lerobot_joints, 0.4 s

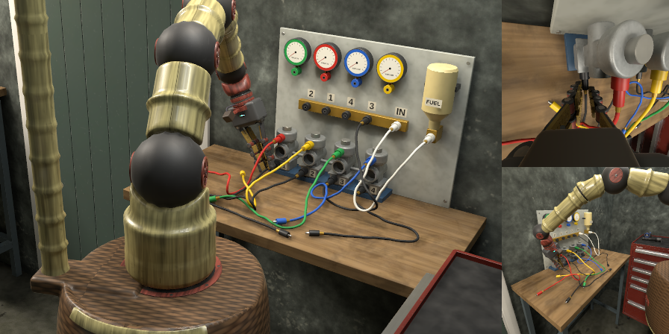R joints -4 43 24 60 -27 64 40, 734 -64 47, -12 -41 -90, -34 -84 43, 13. Torso joints 241. Base. Camera -915 -298 746, 91 15 -39, 18 -98 3
{"j1.pos": -3.9, "j2.pos": 43.3, "j3.pos": 24.4, "j4.pos": 59.5, "j5.pos": -26.7, "j6.pos": 64.2, "j7.pos": 39.9, "grip.pos": 10, "t1.pos": 240.9, "forward.pos": 0.0, "left.pos": 0.0, "turn_left.pos": 0.0}

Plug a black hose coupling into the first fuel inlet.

{"j1.pos": -4.0, "j2.pos": 43.4, "j3.pos": 24.3, "j4.pos": 59.5, "j5.pos": -26.7, "j6.pos": 64.4, "j7.pos": 39.8, "grip.pos": 18, "t1.pos": 240.9, "forward.pos": 0.1, "left.pos": 0.0, "turn_left.pos": 0.0}
